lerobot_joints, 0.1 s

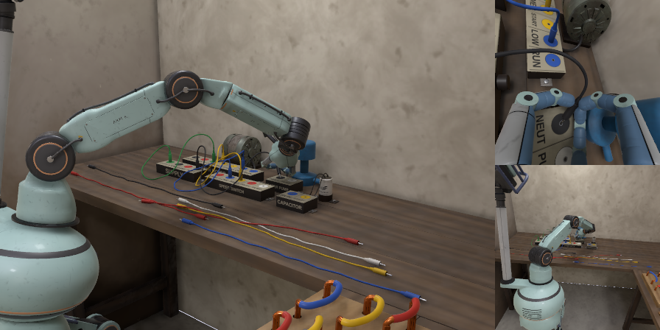R joints 33 50 59 65 72 -31, 645 -192 63, 48 64 -60, 84 -54 9, 6, tips 0 -13 132, 6 7 130, -6 8 131. Torso joints 134. Base. Camera -760 -1315 560, 72 64 -26, 66 -75 -1
{"j1.pos": 32.9, "j2.pos": 50.4, "j3.pos": 59.5, "j4.pos": 64.5, "j5.pos": 72.1, "j6.pos": -30.6, "grip.pos": 4, "thumb_x.pos": 0.0, "thumb_y.pos": -13.3, "thumb_z.pos": 131.7, "index_x.pos": 6.0, "index_y.pos": 7.0, "index_z.pos": 130.2, "middle_x.pos": -6.4, "middle_y.pos": 8.4, "middle_z.pos": 130.5, "t1.pos": 133.8, "forward.pos": 0.0, "left.pos": 0.0, "turn_left.pos": 0.0}

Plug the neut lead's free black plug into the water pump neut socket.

{"j1.pos": 33.1, "j2.pos": 50.5, "j3.pos": 59.6, "j4.pos": 64.7, "j5.pos": 72.2, "j6.pos": -31.0, "grip.pos": 0, "thumb_x.pos": 0.0, "thumb_y.pos": -5.3, "thumb_z.pos": 127.4, "index_x.pos": 1.1, "index_y.pos": 0.4, "index_z.pos": 124.8, "middle_x.pos": -1.0, "middle_y.pos": 0.8, "middle_z.pos": 125.0, "t1.pos": 133.8, "forward.pos": 0.0, "left.pos": 0.1, "turn_left.pos": 0.0}
